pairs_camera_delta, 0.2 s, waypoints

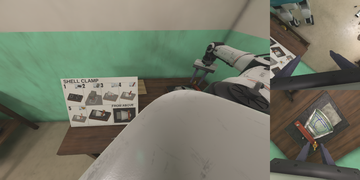R 475 -62 710, 0 72 69, -75 -46 48, 43. L -425 177 183, 0 72 69, -62 55 -57, 128. Base. Head -52 44. Camera 561, 0 -72 -69

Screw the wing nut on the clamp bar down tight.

R: position x=+0 y=+3 z=+3 rotation rx=+0.1 ry=+0.0 rz=+0.4 | L: position x=+0 y=+0 z=+0 | base forward=+0 left=+0 turn_left=+0.0 | head pan=+0.5 tilt=+0.0
